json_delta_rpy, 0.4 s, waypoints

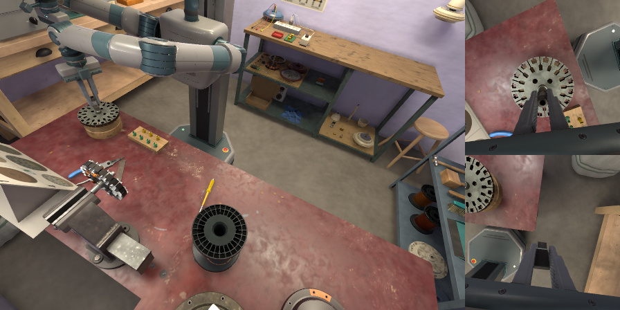R 416 -410 228, 0 -1 -100, 0 -100 1, 25. L 533 -162 149, 0 0 -100, -97 25 0, 18. Base. Camera 961 637 747, -62 -22 -75, -46 88 13

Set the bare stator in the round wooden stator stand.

{"right": {"position": {"x": -0.7, "y": 0.1, "z": 0.7}, "rotation": {"roll": -0.1, "pitch": -0.1, "yaw": 0.9}, "grip": 0.12}, "left": {"position": {"x": -0.2, "y": -1.4, "z": -12.1}, "rotation": {"roll": 0.0, "pitch": 0.0, "yaw": -0.4}, "grip": 0.00}, "base": {"forward": 0.0, "left": 0.1, "turn_left": 0.0}}
